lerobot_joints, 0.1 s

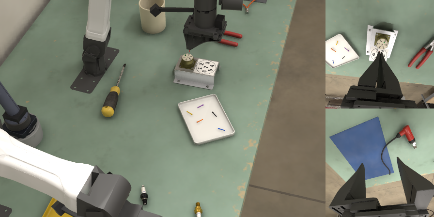R joints 0 24 76 80 89 3, 398 -293 917, 1 2 -100, 5 100 2, 75. L joints -12 12 94 75 90 -9, 332 364 910, -1 -1 -100, -4 100 -1, 2. Camera 739 -694 1880, -29 62 -73, 93 37 -6
{"right_j1.pos": 0.4, "right_j2.pos": 24.3, "right_j3.pos": 75.8, "right_j4.pos": 79.6, "right_j5.pos": 89.1, "right_j6.pos": 3.3, "right_grip.pos": 100, "left_j1.pos": -12.0, "left_j2.pos": 11.9, "left_j3.pos": 94.1, "left_j4.pos": 74.7, "left_j5.pos": 89.8, "left_j6.pos": -9.5, "left_grip.pos": 3}

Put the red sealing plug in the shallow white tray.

{"right_j1.pos": 0.4, "right_j2.pos": 24.3, "right_j3.pos": 75.8, "right_j4.pos": 79.6, "right_j5.pos": 89.1, "right_j6.pos": 3.3, "right_grip.pos": 100, "left_j1.pos": -8.0, "left_j2.pos": 11.9, "left_j3.pos": 92.6, "left_j4.pos": 74.8, "left_j5.pos": 89.8, "left_j6.pos": -6.8, "left_grip.pos": 0}
